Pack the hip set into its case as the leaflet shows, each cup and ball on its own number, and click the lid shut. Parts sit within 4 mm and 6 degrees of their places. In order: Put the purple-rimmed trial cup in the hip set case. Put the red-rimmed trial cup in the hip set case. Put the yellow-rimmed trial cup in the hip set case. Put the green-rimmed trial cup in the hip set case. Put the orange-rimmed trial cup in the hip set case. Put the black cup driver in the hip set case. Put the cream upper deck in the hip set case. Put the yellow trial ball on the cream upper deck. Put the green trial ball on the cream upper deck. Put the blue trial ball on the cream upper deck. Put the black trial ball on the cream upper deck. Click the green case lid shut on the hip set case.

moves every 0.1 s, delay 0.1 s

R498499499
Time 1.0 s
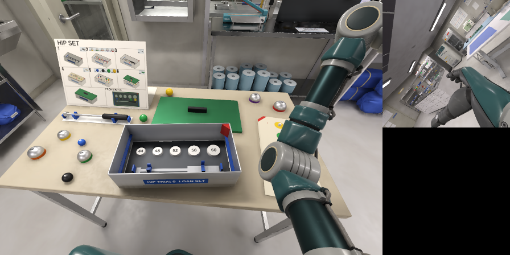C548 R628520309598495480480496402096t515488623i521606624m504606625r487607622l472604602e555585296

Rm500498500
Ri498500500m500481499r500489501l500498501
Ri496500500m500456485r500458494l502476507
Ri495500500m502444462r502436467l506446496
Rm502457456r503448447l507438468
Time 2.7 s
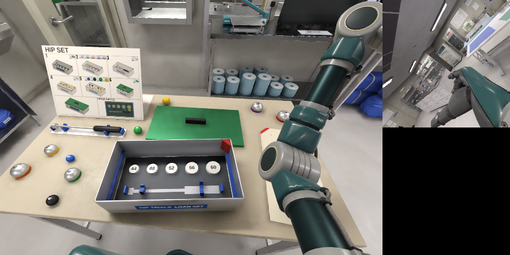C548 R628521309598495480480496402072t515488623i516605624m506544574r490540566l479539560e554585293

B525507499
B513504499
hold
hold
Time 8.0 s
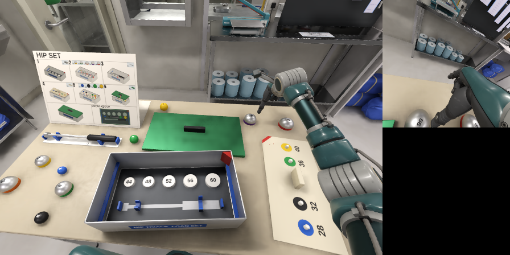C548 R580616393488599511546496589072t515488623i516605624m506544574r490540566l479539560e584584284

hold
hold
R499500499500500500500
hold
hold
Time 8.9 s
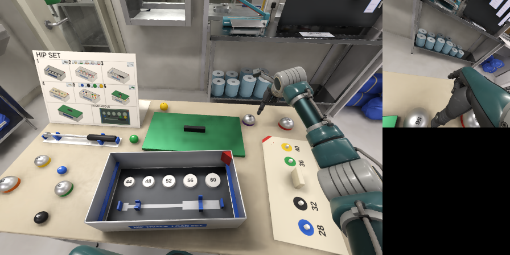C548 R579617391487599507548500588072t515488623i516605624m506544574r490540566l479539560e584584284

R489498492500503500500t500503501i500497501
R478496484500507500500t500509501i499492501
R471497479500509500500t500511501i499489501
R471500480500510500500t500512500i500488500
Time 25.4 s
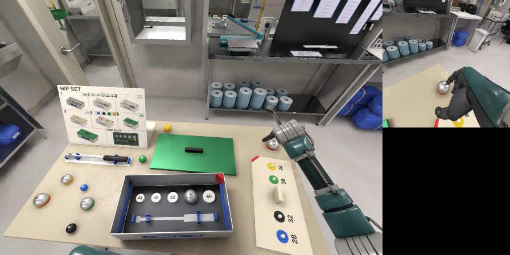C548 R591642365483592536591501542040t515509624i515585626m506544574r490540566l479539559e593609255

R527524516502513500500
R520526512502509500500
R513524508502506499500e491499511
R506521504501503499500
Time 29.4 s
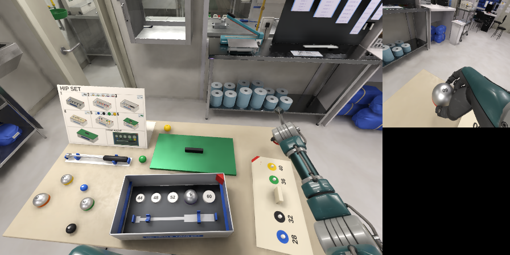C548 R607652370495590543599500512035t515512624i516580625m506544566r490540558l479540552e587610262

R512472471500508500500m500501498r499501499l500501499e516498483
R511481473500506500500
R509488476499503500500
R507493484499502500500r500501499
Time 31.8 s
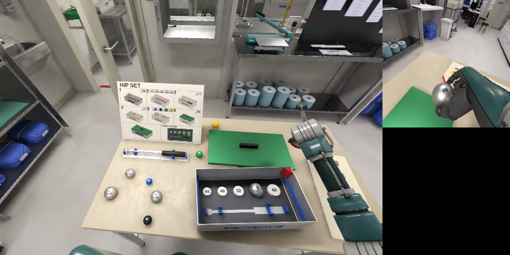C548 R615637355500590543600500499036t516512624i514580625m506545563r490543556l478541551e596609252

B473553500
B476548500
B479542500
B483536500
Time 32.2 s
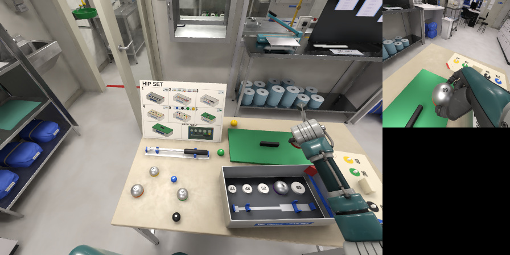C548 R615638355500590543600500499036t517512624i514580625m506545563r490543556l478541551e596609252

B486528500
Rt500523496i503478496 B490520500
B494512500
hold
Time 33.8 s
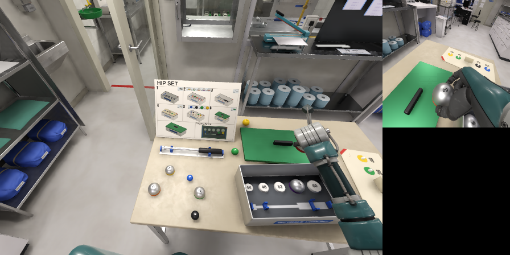C548 R618637348504590543599501489035t515512624i514580625m506545563r490543556l478541551e597610248

R512499468500519499500
R512500467500520500500
R512500467500520500500e502502491
R512501468499519500500e502501492
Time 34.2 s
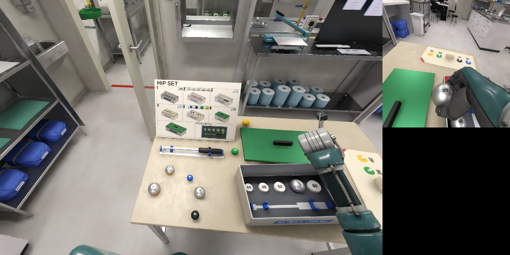C548 R624637334516590541593500462035t515512624i514580625m506545563r490543556l478541551e597612243

R512504470499518500500e501502492
R509514475500513500500
R506523481500508500500t500523496
R503526490
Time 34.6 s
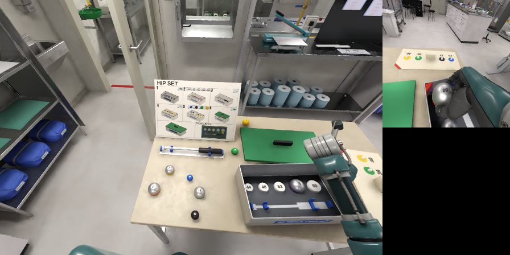C548 R630640322525590535580501441035t515512624i514580625m506545563r490543556l478541551e597613239

R500523497499501499500
R498514500
R498504500500500500500
hold
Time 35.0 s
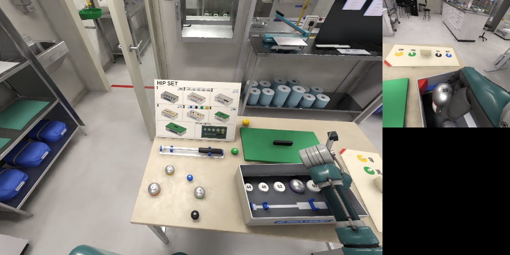C548 R631650320527590534579499438035t514512624i514580625m506545563r490543556l478541551e595616236

hold
hold
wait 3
R499510500
R498522501
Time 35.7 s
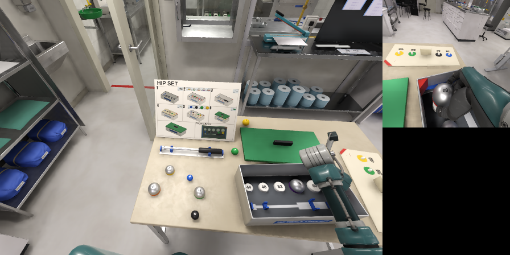C548 R631650320527590534579500438035t514512624i514580625m506545563r490543556l478541551e595616236

R497526500t503523496
R498523500501500499500e496504499
R499519499e498502499
R499516499
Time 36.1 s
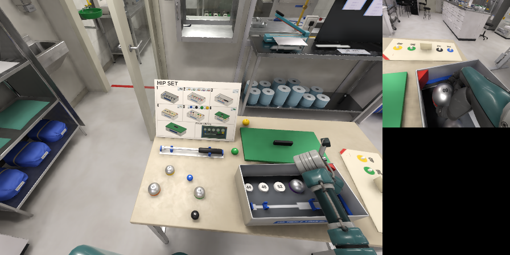C548 R631660320527590534579500438035t514512624i514580625m506545563r490543556l478541551e593618236

R498512499
R498508500
R499506499
R499505499
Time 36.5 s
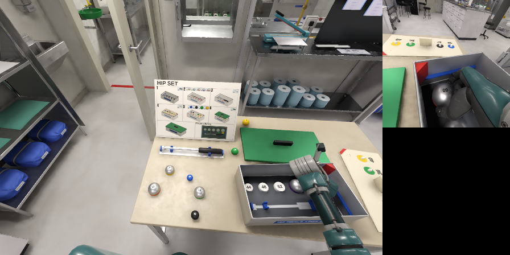C548 R631665320527590535579500438035t515512624i514580625m506545563r490543556l478541551e591620236

R499504499
R499502499
R499501500
hold
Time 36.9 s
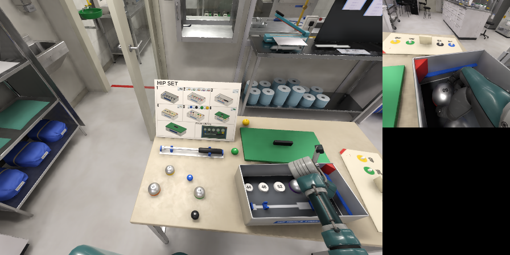C548 R631668320527590535579500438035t515512624i514580625m506545563r490543556l478541551e591620236

hold
Rt501517498i502483498
Rt500506500i501494500
Rt500499500i500501500
Rt500499500i500501500
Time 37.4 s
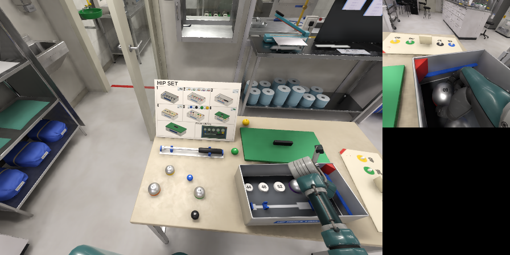C548 R631668320527590535579500438036t515512624i515581625m506545563r490543556l478541551e591620236

Rt500498500i500501500
Rt500498500i500501500
Rt500495500i500504500m500500502r500499501l500499501
Rt500496500m500499505r500499502l501497503
Rt500498500m500498507r500498506l500499504
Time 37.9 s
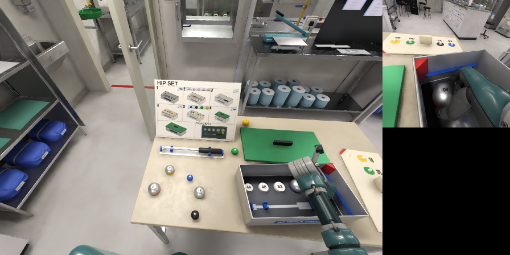C548 R631668320527590535579500438042t515508624i514586625m506545564r490542556l478541551e591620236

Ri501500500m500499507r500499504l500499503
R499497499m500500506l500500505
R499486499r500498503
R499473499m500500503r500498503l501500504
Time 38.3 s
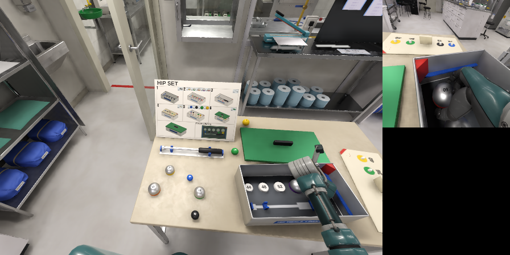C548 R631667320527590535579500438043t515507624i515587625m506543572r490541561l478539556e591620236

R499460500r500499503
R497453500r500500502e513488503
R490451503500498500500
R481455506499495500500r500501501
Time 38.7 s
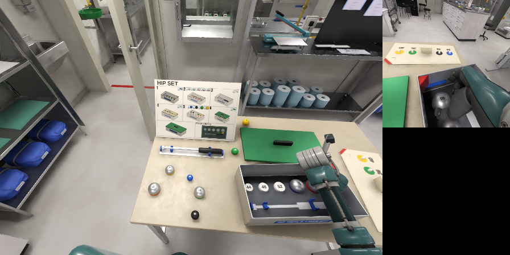C548 R630650320527590535579500438043t515507624i515587625m506543574r490539564l479539559e594617236

R466467511499491501500r500501501
R455480513499486501500r500501501
R453489512499483501500e497501504
R456494510498482501500e499500501
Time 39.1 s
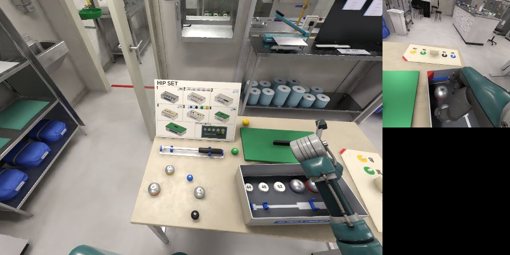C548 R615638325520590537588500452043t515507624i515587625m506543574r490540565l479539559e595615240

R459496508498481500500e499501500
R458497508499481500500e498502500
R458498507499481501500
R458498507498481501500
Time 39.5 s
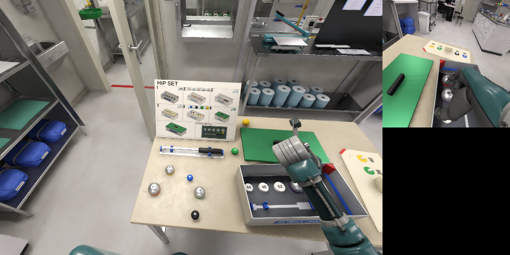C548 R597636329510591539597500477043t515507624i515587625m506543574r490540566l479539559e594616240

R458499507498480501500
R457499507499480500500
R457500506499481500500e497501505
R458500506498481500500e497500507
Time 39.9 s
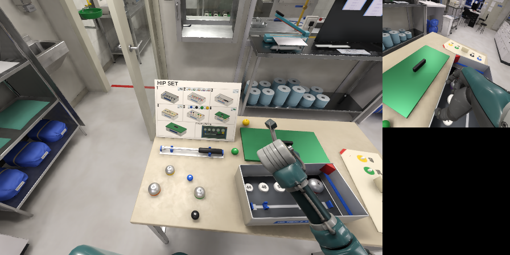C548 R579636332498592538600500506043t515507624i515587625m506543574r490540566l479539559e592617241

R458500506498481500500e496501507
R457501505499481500500e495502507
R457501505499481500500e494501508
R458501504498481500500e494501509
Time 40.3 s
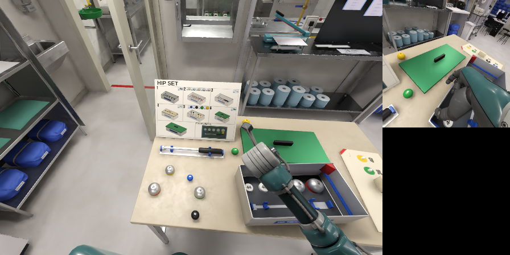C548 R561637334488593534594500533043t515507624i515587625m506543574r490540566l479539559e590618245

R457502504498481500500e493501510
R457503504499481499500
R457502504499481499500
R457502504499481499500
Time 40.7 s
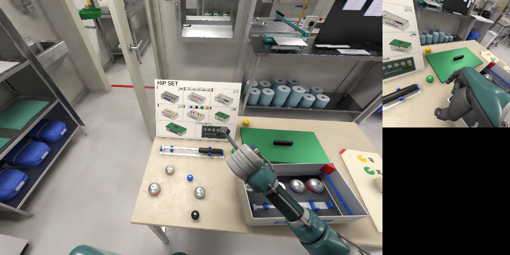C548 R543638336481594527582500558043t515507624i515587625m506543574r490540566l479539559e587618249

R457503503499481499500
R456503503499481499500e491498514
R453503503499482499500e488498517
R449505503499483499500e481501518
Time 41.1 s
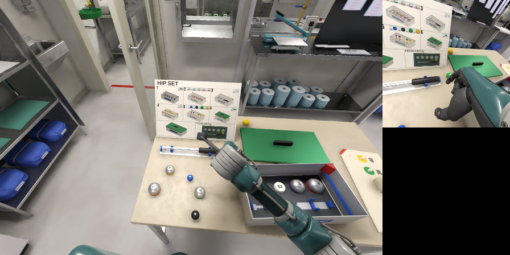C548 R525639337476595519562500578043t515507624i515587625m506543574r490540566l479539559e582619255

R445506502500487500500e473504519
R444506502500491500500e467505519
R444507501e462506518
R444508501500498500500e458505516
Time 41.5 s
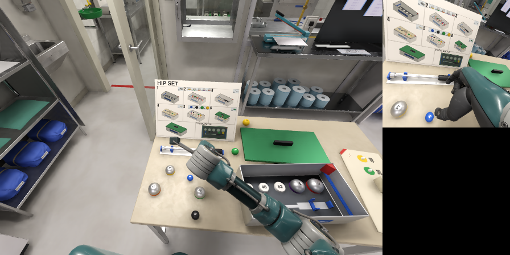C548 R502642338474596514548500588043t515507624i515587625m506543574r490540566l479539559e571620263

R445510500e457505513
R449512499e460503511
R460518498e474497512
R473522499e489491514
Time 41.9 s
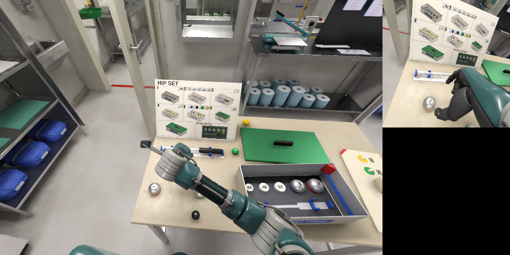C548 R480647338474596514547500588043t515507624i515587625m506543574r490540566l479539559e554622269

R487524500e500490512
R496522499e505492508
R500514498e505496504
R501505499
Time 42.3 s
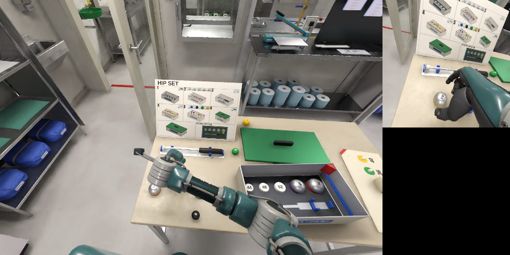C548 R475657338474596514547500588043t515507624i515587625m506543574r490540566l479539559e551619273

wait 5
R500500499
hold
hold
R499500499
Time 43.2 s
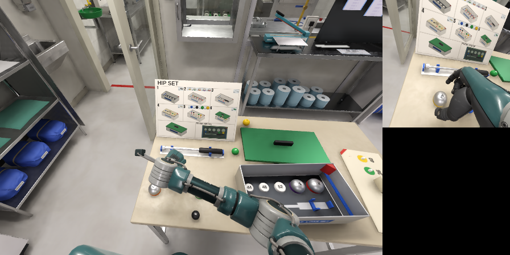C548 R476657338474596514547500588043t515507624i515587625m506543574r490540566l479539559e552618274

hold
R500505500e501498502
R501513501t500506500i500494500m500500499e503494505
R502518501t500502500i500498500m500501500e503495505
R501519501t500504500i500496500e501499501
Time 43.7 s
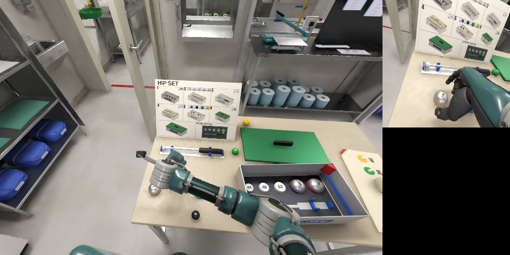C548 R476661338474596514547500588039t515509624i515584625m506543574r490540566l479539559e553617275

R500517500t501512499i501488499m500500498r500500498l500500498e499503497
R499514499t500502500i500497500m500499500r499500500l500499500e498503497
R499509499t500499500i500502500r500500501l500500501
Rm500500501
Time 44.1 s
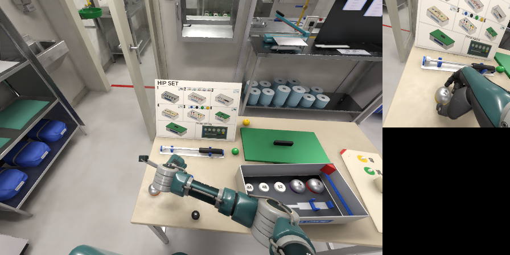C548 R476668338474596514547500588029t515516624i516577625m506543573r490540565l479539559e553618274

Rt500497500r500500501
hold
hold
Rt500506500i500495500
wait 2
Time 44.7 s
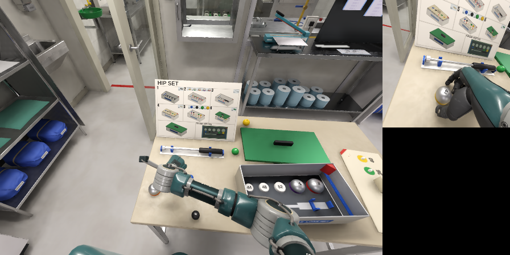C548 R476668338474596514547500588035t515512624i516581625m506544574r490540566l479539560e553618274

Rt500504500i500495500
Rt500503500i500495500
Rt500503500
Rt500504500i499500500
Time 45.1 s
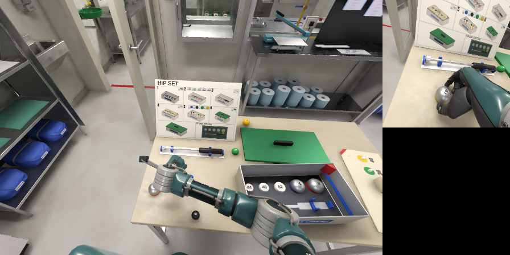C548 R476668338474596514547500588026t515519624i516575625m506544574r490540566l479539560e553618274

Ri500495499l500500499
Rt500512498i501487498m500500497r500500497l500500497
Rt501519495i502479495l501500497
Rt501521495i502479495m500500497r500500497
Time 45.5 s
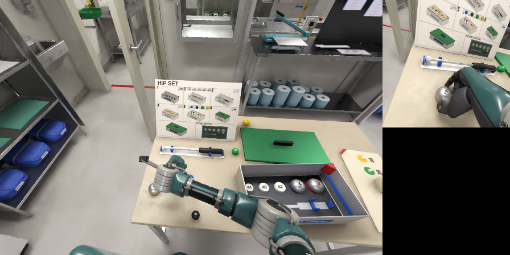C548 R476668338474596514547500588024t515520625i515574625m506544573r490540566l478539559e553618274

R499498499t502522494i503478494m500500497r500500497l501501498
R500491499m500500497l501500498
R501481499m500500497r500500497l500500498
R508471498500499500500m500500497r500500497l500500498
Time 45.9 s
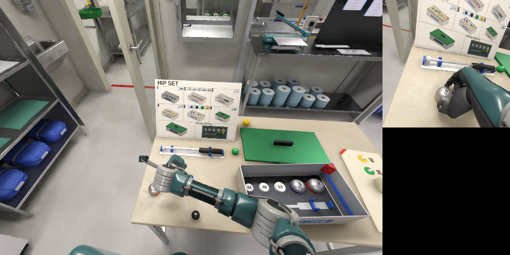C548 R476667338474596514547500588022t515521624i515573625m506544569r490540562l479540556e553618274

R517463496500496500500e525488505
R529461493500493500500m500500497r500501497l500501498e538484503
R539464491500492500500e548483497
R545470489500491500500e553483489
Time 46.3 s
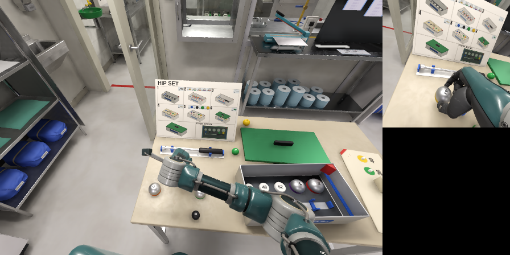C548 R483653337473596513542500591022t515521624i516573625m506544566r490540559l479540554e563613276

R548475488500490500500m500501498r500501498l500501498e555481483
R549480488500490500500e555479477
R550483488500491500500e554478472
R551486488500491500500r499502499e552476467
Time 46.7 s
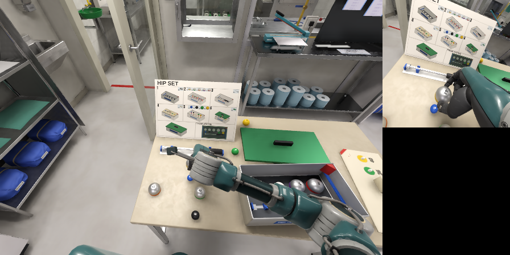C548 R506641331472595508528500596023t515521624i516573625m506545563r490541556l478541551e590603266

R552488488500490500500e549473463
R552491488500490500500e545471459
R552493487500491500500e540470456
R552496487500491500500e535470455
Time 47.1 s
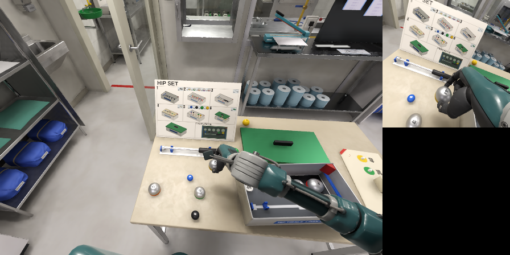C548 R525637327471595505516500599023t515521624i516573625m506545563r490543556l478542551e605595254

R553497488500491500500e529469455
R552501488500491500500e523471457
R551505488500493500500e517474460
R542513490500495500500
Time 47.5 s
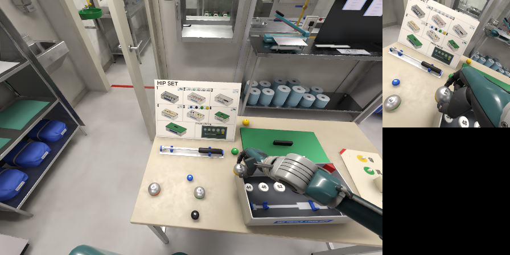C548 R548636322470595501503500600023t515521624i516573625m506545563r490543556l478542551e618582235

R527522493500497500500
R512529496
R503528498
R499519499
